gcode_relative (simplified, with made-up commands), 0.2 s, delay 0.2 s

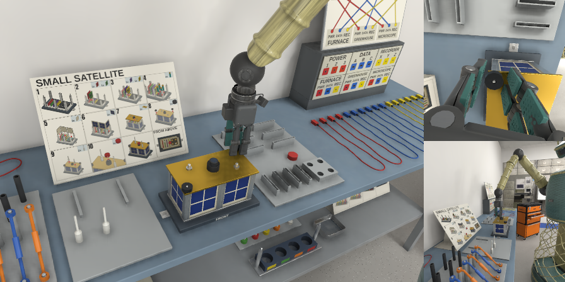R 692 -158 940, 0 0 -100, -76 65 0, 36. Camera 333 580 1518, 42 -70 -57, -82 -56 9

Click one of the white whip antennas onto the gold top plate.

G91 G1 X-0.3 Y0.3 Z14.1 A0.0 B0.0 C0.0 S36.4
